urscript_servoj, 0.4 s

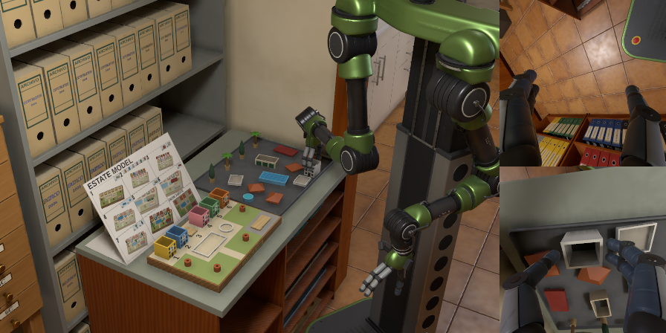R joints 95 -22 115 -34 -72 -120, -2 -494 836, 0 0 -100, 87 49 0, 68, tips 0 -43 145, 12 42 146, -12 42 146. L joints -3 -41 125 0 -99 2, 235 216 828, 43 0 -90, -90 1 -43, 126, tips 0 75 145, 12 -74 147, -12 -74 147. Torso joints 697. Base. Camera 1261 1211 2095, -42 -74 -52, -87 49 0
servoj([1.6579, -0.3800, 2.0132, -0.5935, -1.2559, -2.0876]) # right
rq_move(118) # right
set_thumb([0.000, -0.043, 0.145]) # right
set_index([0.012, 0.042, 0.146]) # right
set_middle([-0.012, 0.042, 0.146]) # right
servoj([-0.0466, -0.7086, 2.1854, 0.0066, -1.7263, 0.0431]) # left
rq_move(0) # left
set_thumb([0.000, 0.075, 0.145]) # left
set_index([0.012, -0.074, 0.147]) # left
set_middle([-0.012, -0.074, 0.147]) # left
set_torso([0.697])
set_base([0.000, 0.000, 0.0000])

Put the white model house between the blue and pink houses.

servoj([1.6583, -0.3807, 1.9949, -0.5968, -1.2378, -2.0755]) # right
rq_move(120) # right
set_thumb([0.000, -0.041, 0.145]) # right
set_index([0.012, 0.040, 0.146]) # right
set_middle([-0.012, 0.040, 0.146]) # right
servoj([-0.0476, -0.7085, 2.1853, 0.0065, -1.7265, 0.0442]) # left
set_base([0.000, 0.000, 0.0001])
